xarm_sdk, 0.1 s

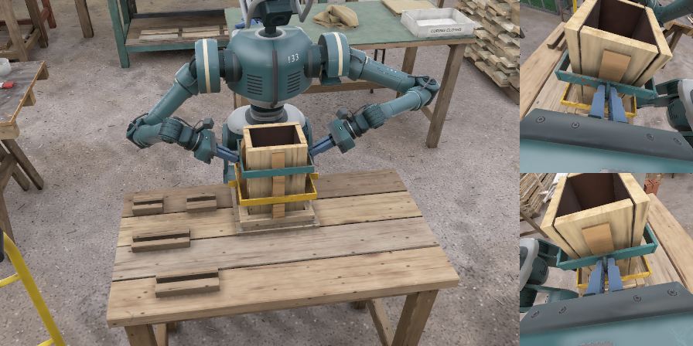R 342 -155 231, -1 84 -55, 100 2 1, 8. L 338 97 231, 2 -85 -52, -100 -2 0, 8. Base. Camera 1467 -197 1063, -78 9 -62, 12 99 -1
right.set_servo_cartesian([341.6, -155.3, 231.5, 179.5, -56.8, 91.6])
right.set_gripper_position(59)
left.set_servo_cartesian([337.7, 96.6, 230.8, 179.8, -58.7, -88.7])
left.set_gripper_position(60)
base.move(0.0, 0.0, 0.0)

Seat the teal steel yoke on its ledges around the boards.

right.set_servo_cartesian([340.5, -150.2, 227.4, 179.6, -57.3, 91.8])
right.set_gripper_position(0)
left.set_servo_cartesian([337.2, 91.5, 226.4, 179.4, -58.9, -87.8])
left.set_gripper_position(2)
base.move(-0.2, 0.1, 0.0)
